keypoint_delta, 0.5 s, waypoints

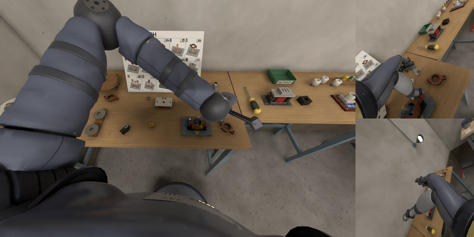R 504 67 121, -20 4 98, 98 0 20, 96, tips 15 -12 123, 21 106 124, 4 106 125, -13 107 122, -28 104 102. L 192 412 304, 17 98 15, -53 21 -82, 66, tips 15 -6 124, 21 -87 125, 4 -88 125, -13 -88 122, -27 -89 109. Head 14 56. Camera 1394, 0 83 56, 100 0 0

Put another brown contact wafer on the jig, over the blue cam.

R500500500 L565560516441487475485523454t500500500i500499500m500500500r500500500l500499500 E499500
